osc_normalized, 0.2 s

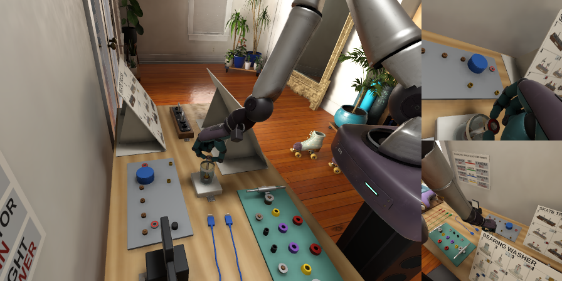R 453 -177 114, 3 -1 -100, 94 -35 3, 11, tips 17 25 107, 18 58 109, 7 44 67, -10 41 60, -21 41 54. Base. Camera 497 379 562, -7 -83 -56, -100 3 8

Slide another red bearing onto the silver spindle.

[0.006, -0.003, -0.052, 0.000, 0.000, 0.000, 0.83, 0.000, 0.000, 0.000, 0.000, 0.000, 0.000, 0.000, 0.000, 0.000, 0.000, 0.000, 0.000, 0.000, 0.000, 0.000, 0.000, 0.000, 0.000]
